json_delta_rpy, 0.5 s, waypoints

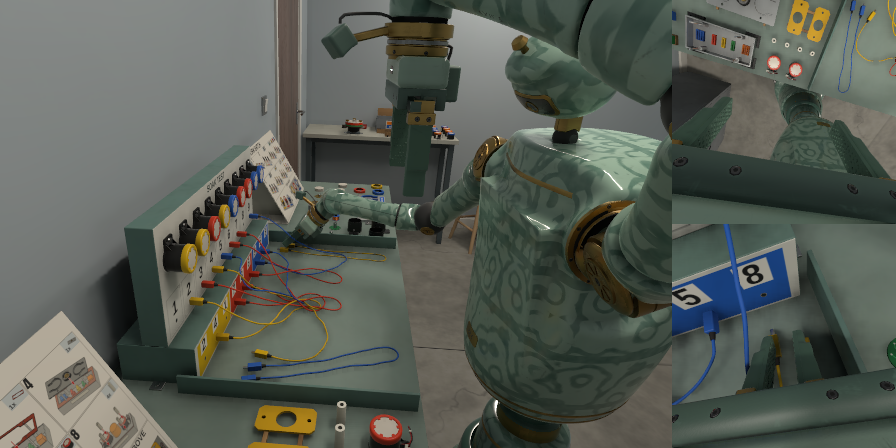R 564 -577 33, 69 -12 -71, -17 -99 0, 21. L 348 220 491, 0 0 -100, 0 -100 0, 110. Base. Camera 431 711 620, -1 -93 -38, -100 0 4

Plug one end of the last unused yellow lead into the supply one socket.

{"right": {"position": {"x": 5.4, "y": 12.0, "z": -16.3}, "rotation": {"roll": 0.0, "pitch": 0.0, "yaw": -0.1}}, "left": {"position": {"x": 0.3, "y": 0.1, "z": -0.2}}}
